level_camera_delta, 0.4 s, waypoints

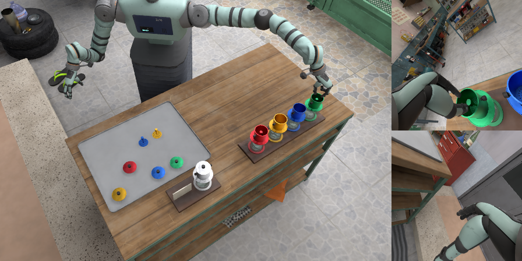R -606 1166 1053, 0 100 0, -44 0 -90, 81, tips 13 -10 103, 18 89 104, 3 90 105. L 555 1033 915, -4 100 2, -88 -4 47, 9, tips 13 -24 105, 13 -55 106, 6 -37 59. Base. Camera 1961, 0 82 57, 100 0 0

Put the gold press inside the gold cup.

R500500500 L500498500500500500498t500499500i500502500m499500503 B500500500
